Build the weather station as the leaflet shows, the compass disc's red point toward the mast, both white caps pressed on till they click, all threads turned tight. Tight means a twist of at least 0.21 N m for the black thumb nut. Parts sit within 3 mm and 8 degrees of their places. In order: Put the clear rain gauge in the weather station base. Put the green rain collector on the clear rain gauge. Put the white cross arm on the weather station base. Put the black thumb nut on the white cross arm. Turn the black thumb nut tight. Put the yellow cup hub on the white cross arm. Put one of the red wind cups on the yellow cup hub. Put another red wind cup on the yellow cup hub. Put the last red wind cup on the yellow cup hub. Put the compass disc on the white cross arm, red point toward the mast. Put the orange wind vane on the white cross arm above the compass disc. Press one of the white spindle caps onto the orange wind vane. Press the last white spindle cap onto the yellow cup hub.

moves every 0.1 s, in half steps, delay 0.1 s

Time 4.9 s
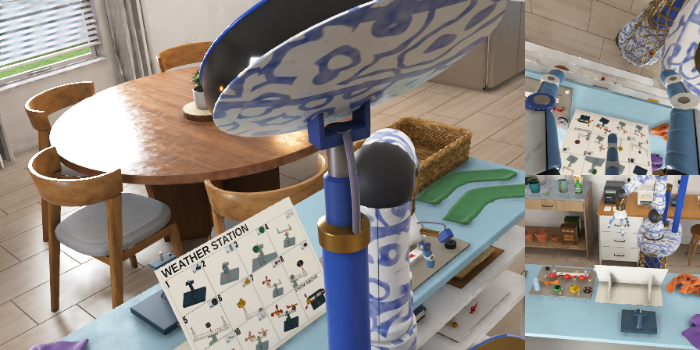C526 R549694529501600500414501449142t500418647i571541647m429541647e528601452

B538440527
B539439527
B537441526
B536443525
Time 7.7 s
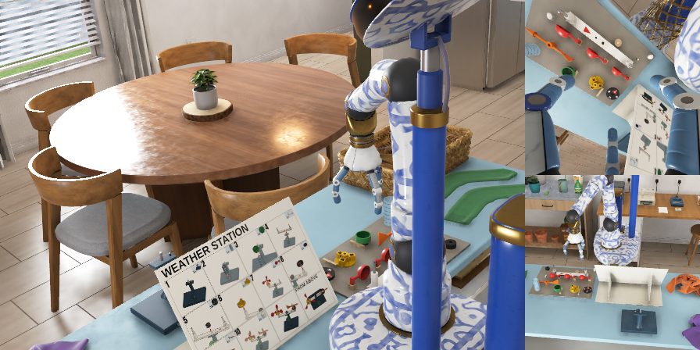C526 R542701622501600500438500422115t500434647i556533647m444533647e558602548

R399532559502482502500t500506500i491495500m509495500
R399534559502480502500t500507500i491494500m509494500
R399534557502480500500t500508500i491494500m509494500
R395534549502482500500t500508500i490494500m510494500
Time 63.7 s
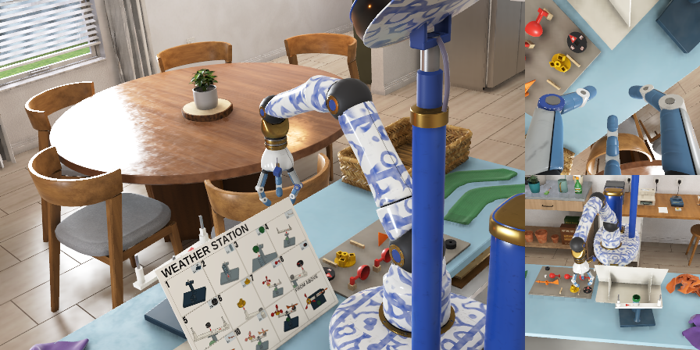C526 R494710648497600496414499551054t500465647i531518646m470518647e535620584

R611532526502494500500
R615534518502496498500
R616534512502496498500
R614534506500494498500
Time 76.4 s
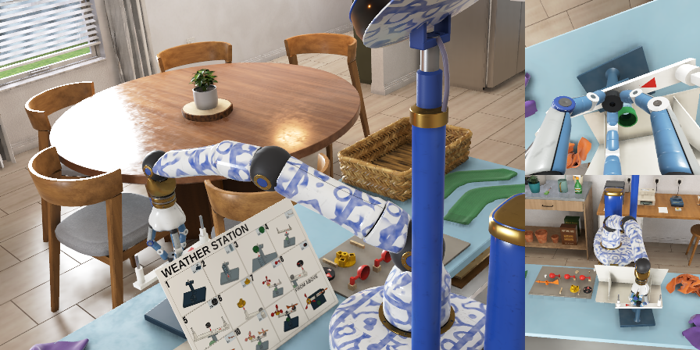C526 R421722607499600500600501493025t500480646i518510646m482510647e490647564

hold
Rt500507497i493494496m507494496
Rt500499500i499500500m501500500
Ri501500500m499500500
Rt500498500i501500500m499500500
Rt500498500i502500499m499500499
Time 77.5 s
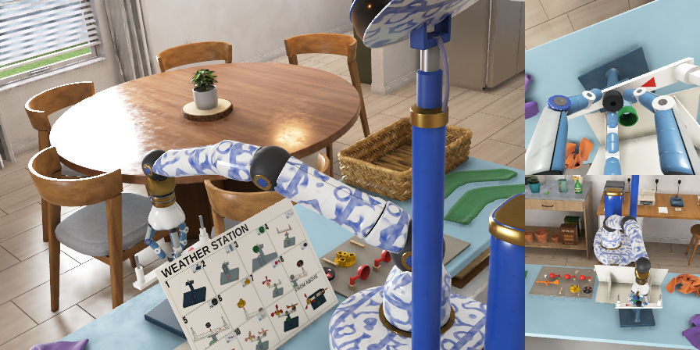C526 R421721607498600501600502493038t500473646i523514646m476513646e490647564

R502500500500474500500
R502500500500430500500
R502500500500402500500
R500500502500394500500
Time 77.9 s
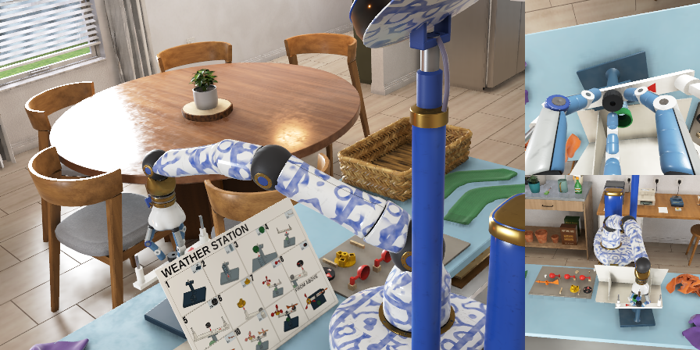C526 R421721607498600500598502518040t500473646i524514646m475514646e491646565

R500500500500390500500
R500500500500390500500
R500500500500390502500
R500500502500390500500
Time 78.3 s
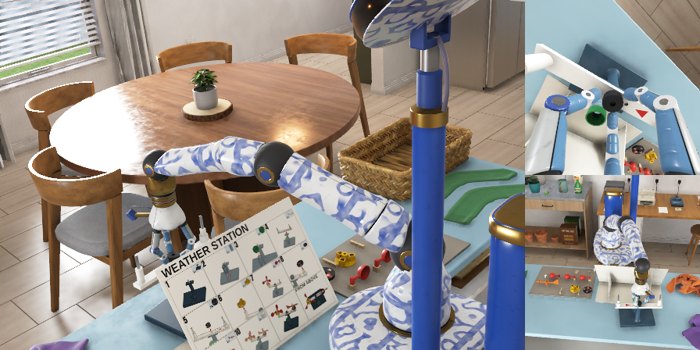C526 R421721607498600499554502584040t500473646i524514646m475514646e492646568

R500500500500390500500
R500500500500392500500
R502500500500392500500
R502500500498390500500
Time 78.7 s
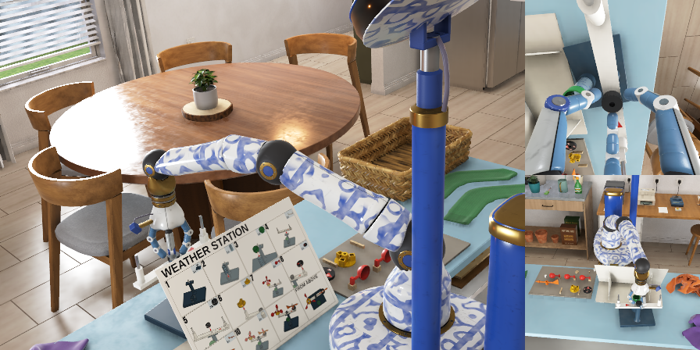C526 R421721607498600498473501596040t500473646i524514646m475514646e494647571

R500500500498390498500
R500500500500392498500
R500500500500390500500
R500500500500390500500
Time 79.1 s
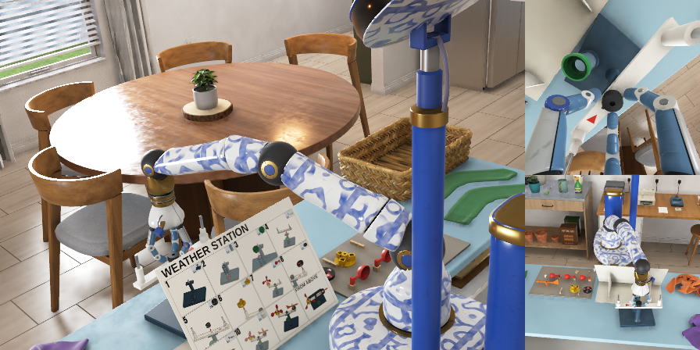C526 R421721607500600498411501545040t500473646i524514646m475514646e494649574

R500500500500392500500
R500500498500392500500
R500500500500390500500
R500500500500390500500
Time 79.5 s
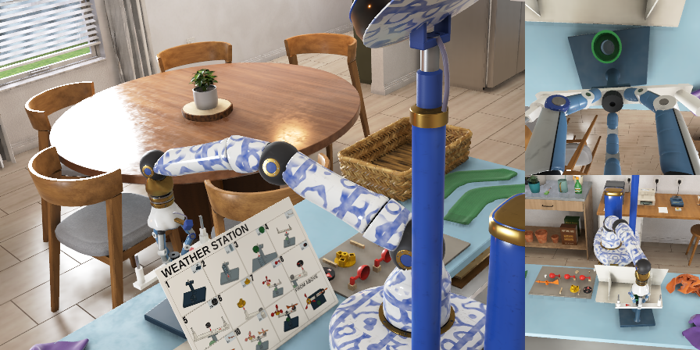C526 R421722607501600499407500464040t500473646i524514646m475514646e495649576

R500500500500390500500
R502498500500390500500
R502500500500390498500
R500500500500392498500
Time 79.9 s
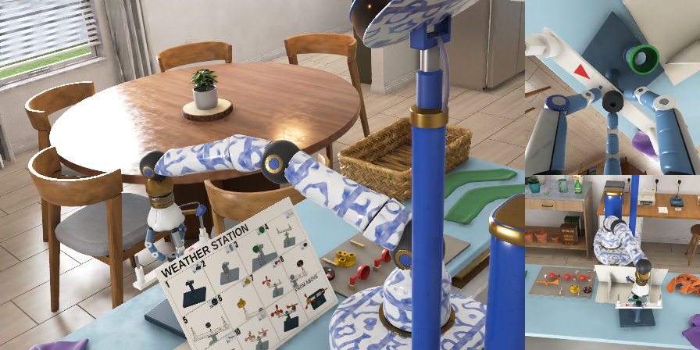C526 R421721607501600500465500406040t500473646i524514646m475514646e496650578

R500500500500390500500
R502500500500392500500
R500500500500414500500
R500500500500458500500
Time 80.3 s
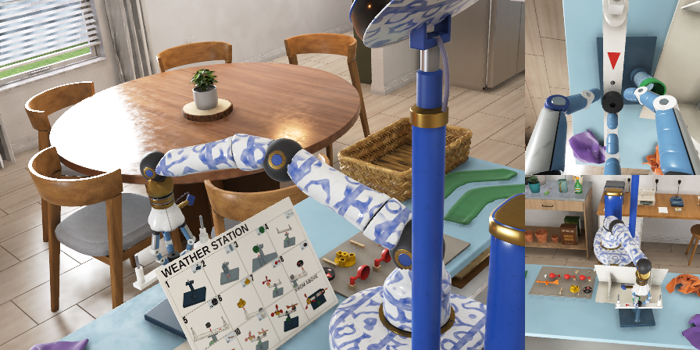C526 R421721607500600501545501411040t500473646i524514646m475514646e498650580

hold
hold
hold
Rt500505500i496498500m504498500
hold
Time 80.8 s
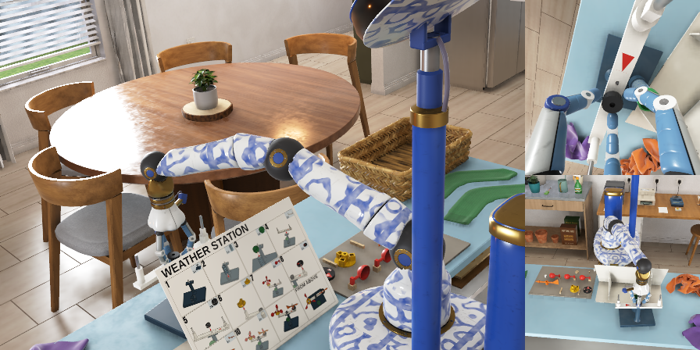C526 R421721607500600502561501420040t500473646i524514646m475514646e498650581

Ri496498500m504498500
Rt500505500i496498500m504498500
Ri496498500m504498500
Rt500502500i496498500m504497500
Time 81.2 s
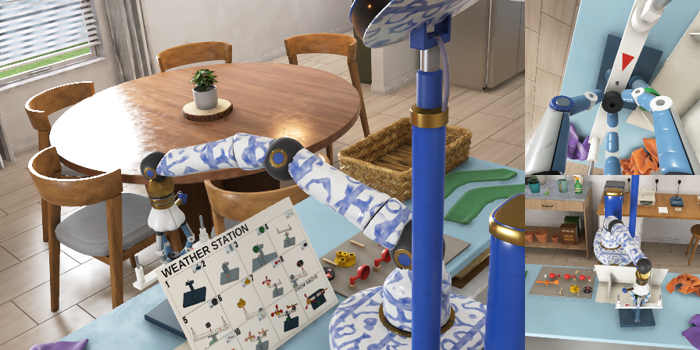C526 R421721607500600502560501420030t500478646i520512646m479512646e498650581

Ri499499499m501499499
Rt500506497i493496496m507495496
Rt500512495i487492493m513492493
Rt500514494i484491492m516490492
R500498500500526500500
R500498500500574500500
R500498500500606500500t500510495i488492494m513492494
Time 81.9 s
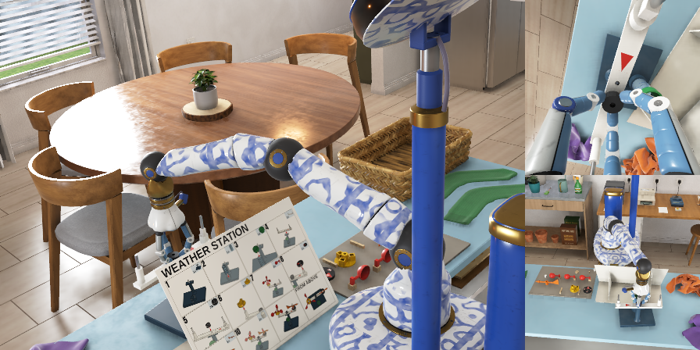C526 R421722607500600501554501416025t500480646i517510646m481511646e498650581

R500498500500618500500t500512495i486491493m514491493
R500498500500618500500t500512494i485491492m515490492e494506496
R500498500500618500500
R500498500500620500500t500513494i484492492
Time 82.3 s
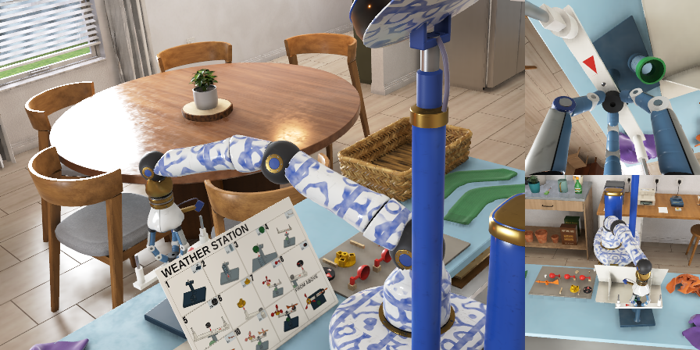C526 R421722607501600500473500404025t500480646i518510646m482511646e496650579

R500498500500618500500
R500498500500618500500
R500496500500618500500
R500496500500616500500
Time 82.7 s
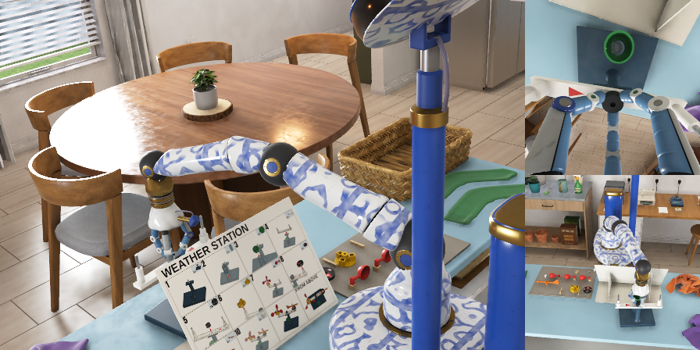C526 R421722607501600498407500462025t500480646i518510646m482511646e495651577

R500496500500616500500
R500496500500618500500
R500496500500618500500
R500496500500618500500
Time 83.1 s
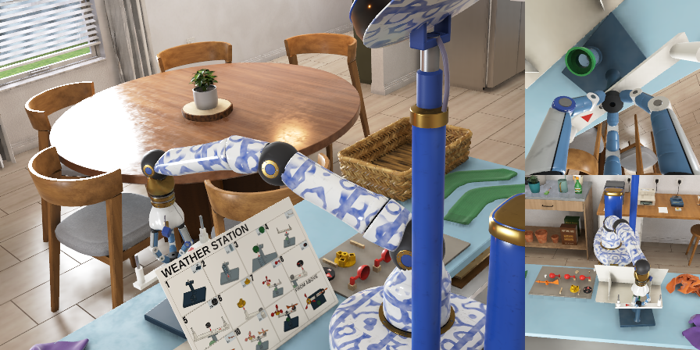C526 R421722607500600497407501538025t500480646i518510646m482511646e494649575

R500496500500618500500
R498496500500616500500
R498496500500618500500
R500496500500618500500
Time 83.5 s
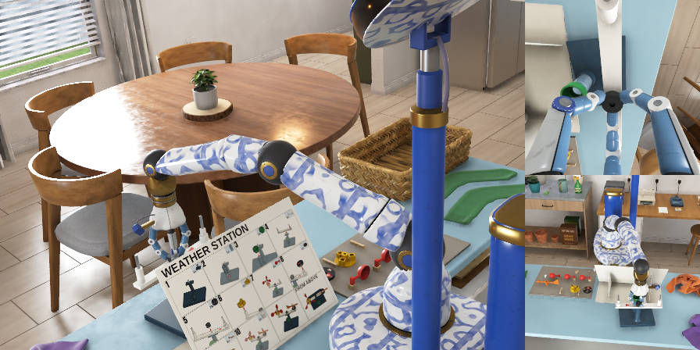C526 R421722607498600497482503598025t500480646i517510646m481511646e494647572

R500496500500616500500
R500496500500618500500
R498496500500618500500
R498494500500616500500
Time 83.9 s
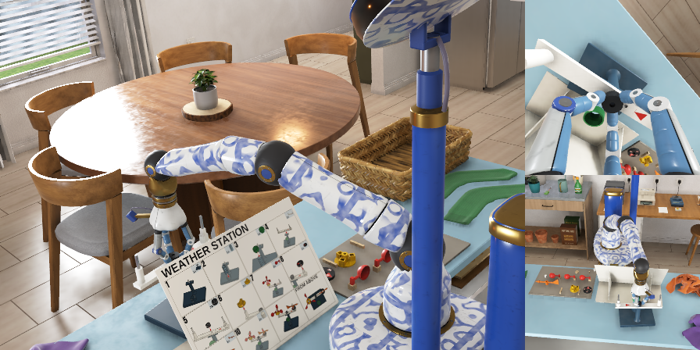C526 R421722607497600499566503575025t500480646i517510646m481511646e493646568

R500494500500618500500
R500494500500592500500
R500494500500544500500
hold
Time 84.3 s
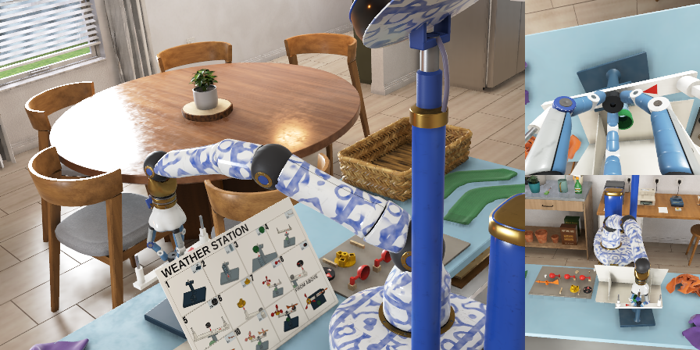C526 R421722607497600500600503503025t500480646i517511646m481511646e491646564

hold
Rt500509496i489493494m511492494
Rt500503499i496498499m504497499
Rt500499500i501500500m499500500
Rt500499500i501500500m499501500
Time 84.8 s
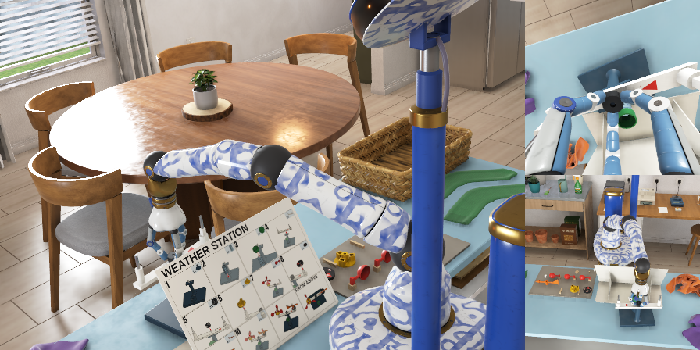C526 R421722607497600500600503498026t500480646i518511646m481512646e491646564

R500498500t500498499i501500499m499501499
Rt500498499i502501499m499501499
Rt500494500i504502500m496502500
Ri505502500
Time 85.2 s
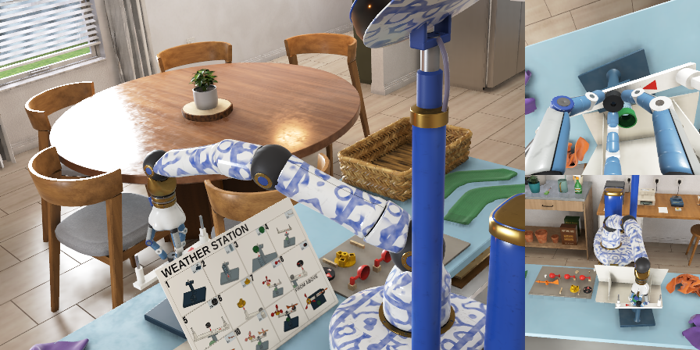C526 R420722607497600501600503498031t500478646i520512646m479513646e491646564

Ri503501500m497501500
Rm499500500
R500500500500492498500t500499500
R502500500500450500500
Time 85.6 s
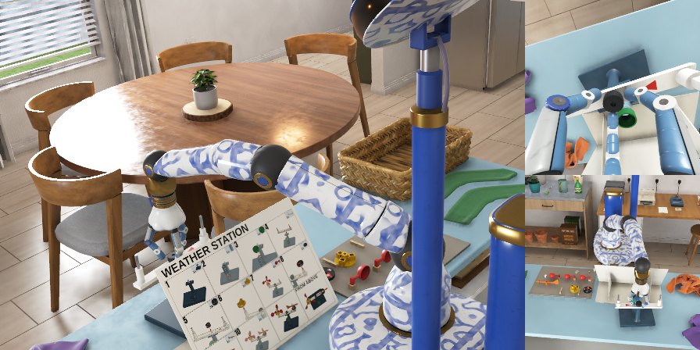C526 R420722607497600501600503498039t500473646i524514646m476515646e491646564

R502500500500406500500
R502498502502388500500
R500500502500384502500
R500500500500382500500
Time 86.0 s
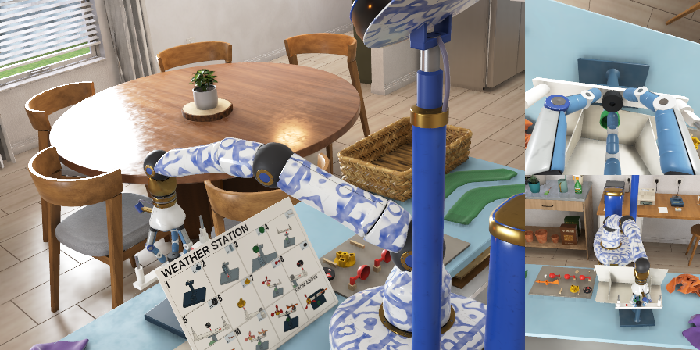C526 R421722607497600500584502555040t500472646i524514646m475514646e492646566

R500500500500382500500
R500500500500382500500
R500500500500382502500
R500500500500382502500
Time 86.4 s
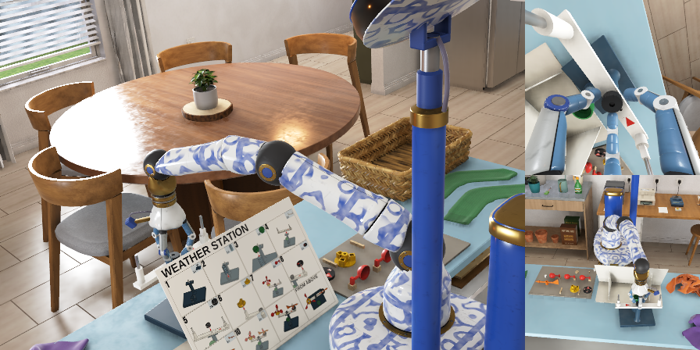C526 R421722607497600498510502600040t500472646i524514646m475514646e493647570

R502500500500384500500
R500500500500384500500
R500500500500384500500
R500500498500384500500
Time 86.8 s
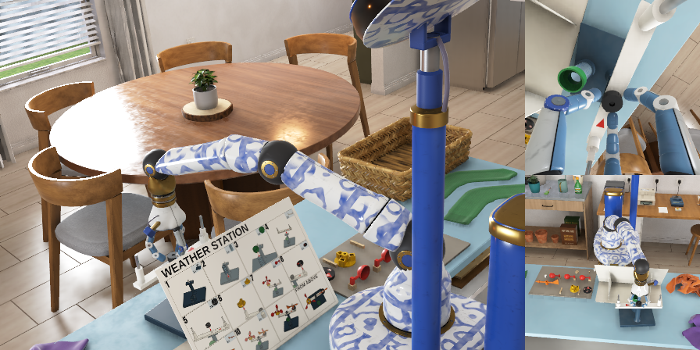C526 R421722607499600497428501570040t500472646i524514646m475514646e494648574

R500500500500384500500
R500500500500382500500
R500500500500382500500
R502500500500382500500
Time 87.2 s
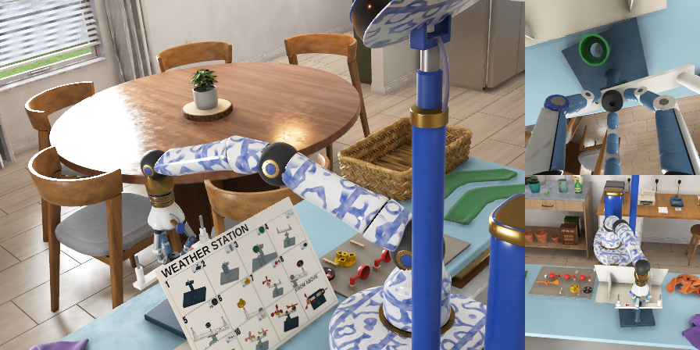C526 R420722607500600497401500488040t500472646i524514646m475514646e495650576

R500500500500384500500
R500500498500382500500
R500500500500384500500
R502500500500382500500
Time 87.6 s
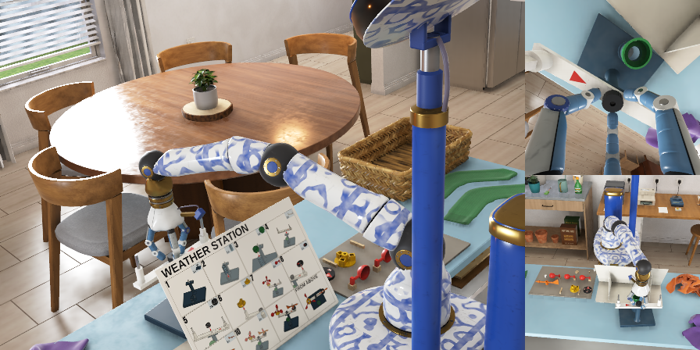C526 R420722607501600499438500421040t500472646i524514646m475514646e495651578

R502500498500384502500
R500500500500384502500
R500500500500392500500
R500500500500432500500
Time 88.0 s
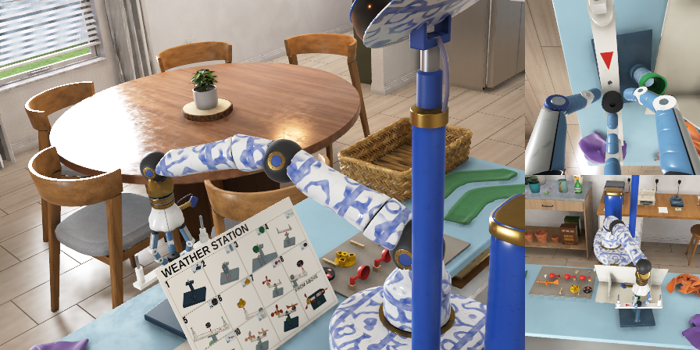C526 R421722607500600501534500406040t500472646i524514646m475514646e497650580

hold
hold
R500500500500500500500
hold
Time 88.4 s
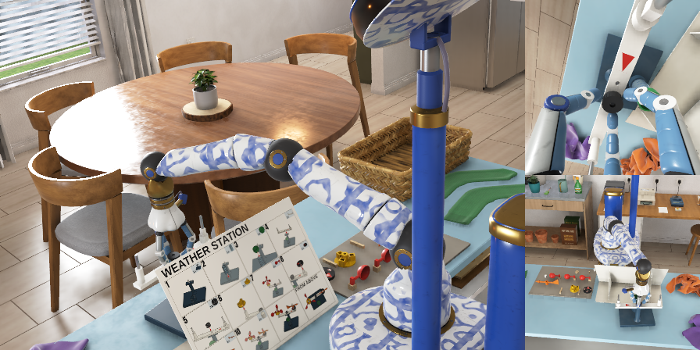C526 R421722607500600501560501420040t500472646i524514646m475514646e498650581

hold
Rt500502500i499499500m502499500
Rt500504500i497498500m504498500
hold
Rt500504500i497498500m504497500
Rt500504500i497498500m504497500
Rt500504500i497498500m504497500
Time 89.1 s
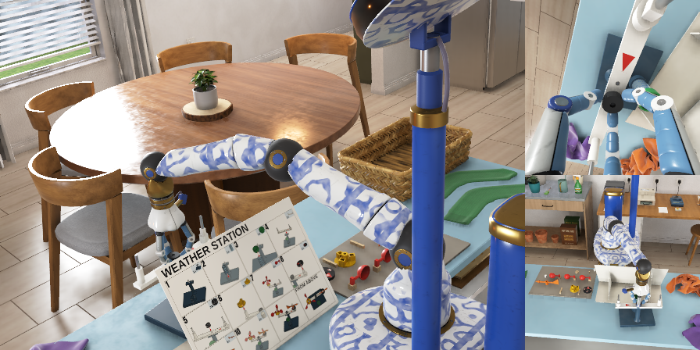C526 R421722607500600501560501420032t500476646i521512646m479512646e498650581

Rt500499500i496498500m501500500
Ri499500500
Rt500505498i495497498m507496497
Rt500510496i490494495m512493494
R500500500500508500500t500507498i493496497m509495496
R500498500500550500500t500507498i492496496m510495496e500502498
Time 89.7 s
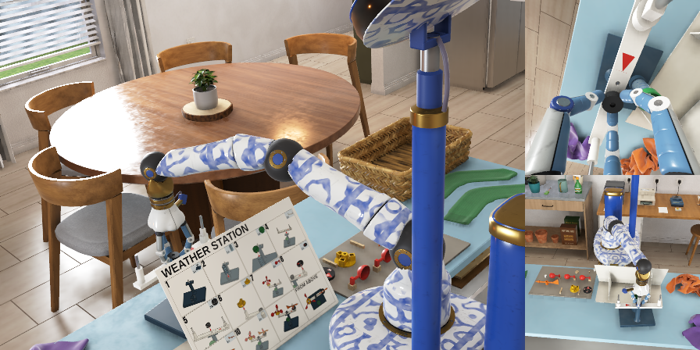C526 R421722607500600501560501420026t500479646i518510646m481511646e498650581

R502498500500594500500t500508497i490495495m511494495
R502498500500612500500t500509496i488494494m512492494
R500498500502618500500t500510495i486494493m514491493
R500498500502618500500t500512495i485493493m515491492
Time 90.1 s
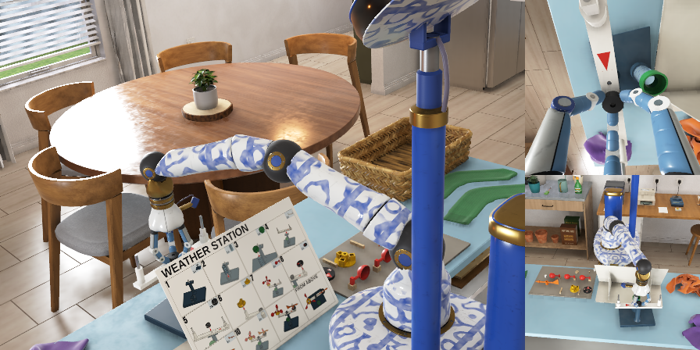C526 R421722607501600500506500400026t500479646i518510646m482511646e497650580

R500498500500618500500i484492492m516490492
R500496500500618500500m516491492
R500496500500616500500
R500496500500618502500
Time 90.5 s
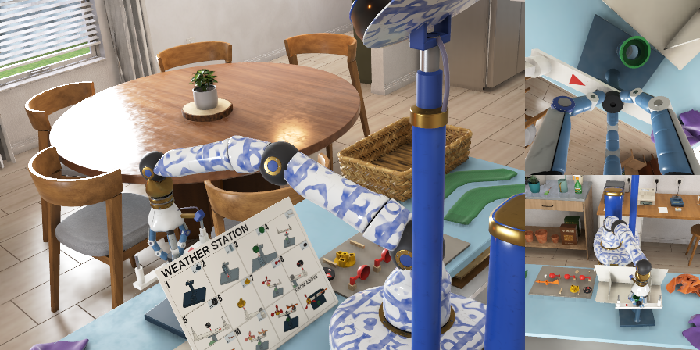C526 R421722607501600499426500433025t500480646i518510646m483510646e495650577

R500496500500616502500
R500496500500618500500
R500496500500618500500
R500496498500616500500
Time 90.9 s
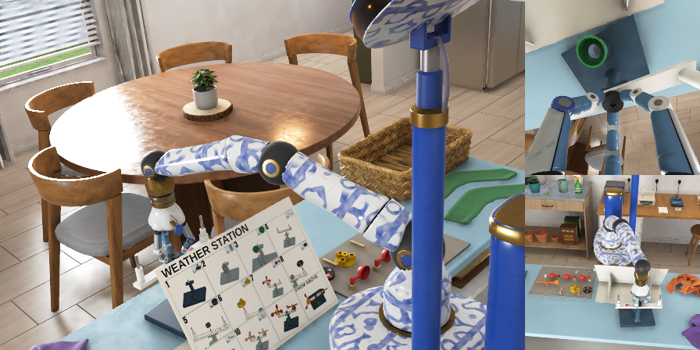C526 R421722607500600498401500517025t500479646i518509646m483510646e494649575

R500496500500616502500
R498496500500618502500
R498496500500618500500
R498496500500616500500
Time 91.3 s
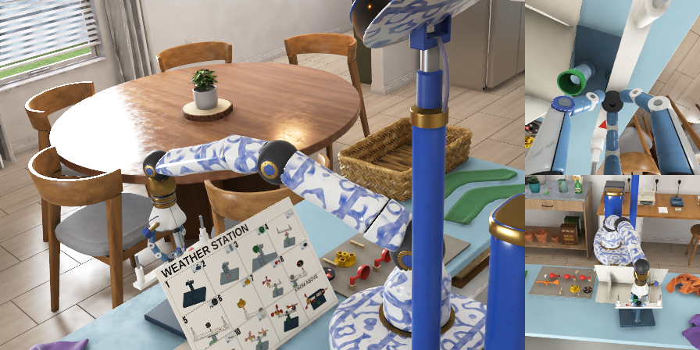C526 R421722607498600498452501588025t500479646i518509646m482510646e494647572

R500496500500618500500
R500496500500618500500
R498496500502620500500
R498494500502618500500
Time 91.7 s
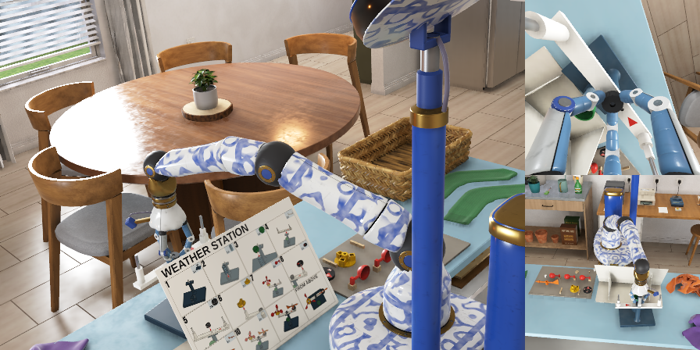C526 R421722607498600498537502593025t500479646i518510646m482510646e493646569

R500494500500616502500
R500494502500616502500
R500494502500610500500
R500494500500568500500
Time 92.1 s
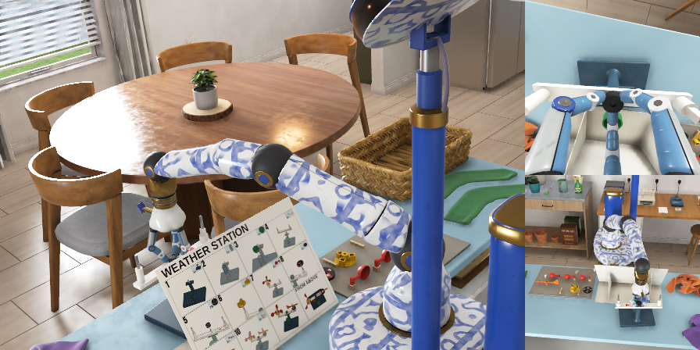C526 R421723607497600500596503528025t500480646i518510646m482511647e491646565

R500494500502524500500
hold
hold
Rt500509496i488494494m513493494
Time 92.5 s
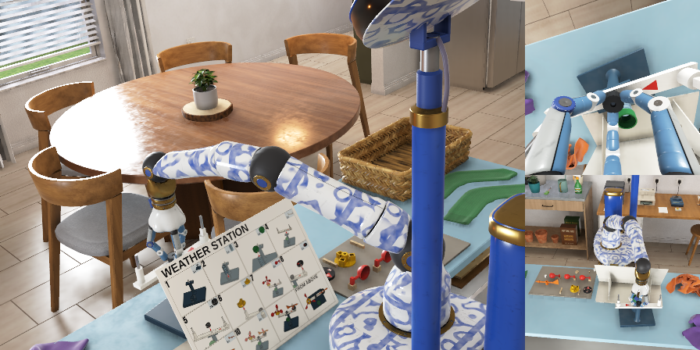C526 R421723607498600501600502498025t500480646i518510646m482511647e490646563

Rt500503499i496498498m504498498
R500494502500500500500t500499500i501500500m499500500
Rt500498500i501500500m499500500
Rt500498500i501500500m499500500
Rt500498500i502501500m499501500
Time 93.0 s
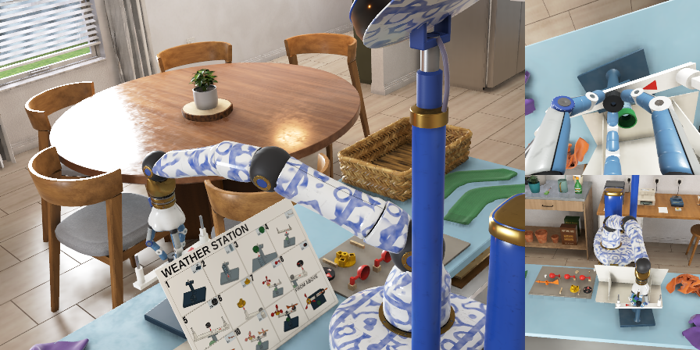C526 R420722607498600501600502498029t500478646i520511647m480512647e490647564

Rt500495500i504503500m496503499
Rm495503499
Rt500496500m497501499
hold
R500500498500492500500i501500500
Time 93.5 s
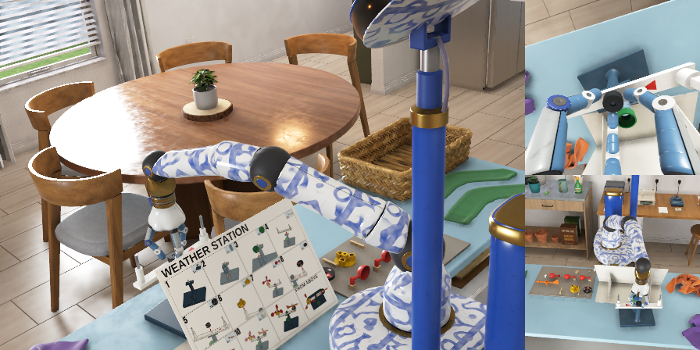C526 R421722607498600501600502498039t500473646i523514647m476515646e490647564

R502500500500450500500
R502500500500406500500
R502500500500386500500
R500500500500382500500
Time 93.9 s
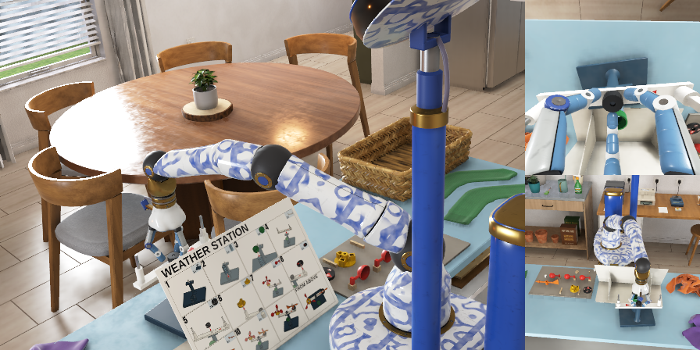C526 R421722607497600501594502534040t500472646i524514647m476514646e491646565

R500500500500382500500
R502500502500384500500
R502500502500384500500
R500500500500382500500
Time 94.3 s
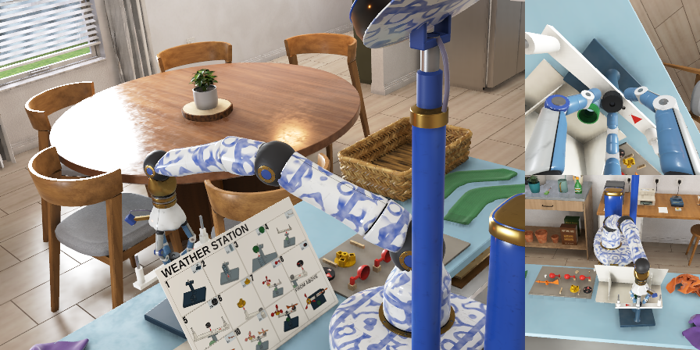C526 R421722607497600499542502591040t500472646i524514647m476514646e493646569

R500500500500382500500
R500500500500382500500
R500500500500384500500
R500500500500384500500
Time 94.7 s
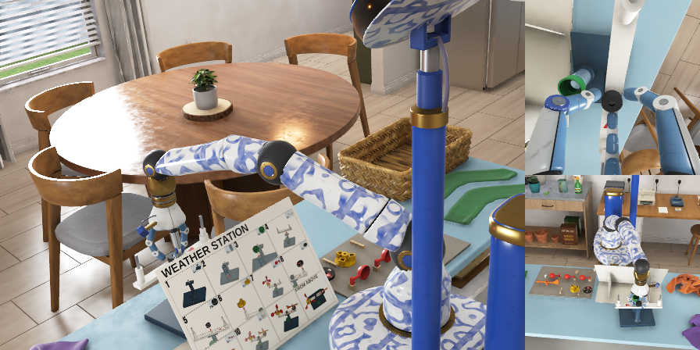C526 R421722607498600498445501584040t500472646i524514647m476514646e494647572

R500500500500382500500
R500500500500382500500
R502500500500382500500
R500500498500384500500
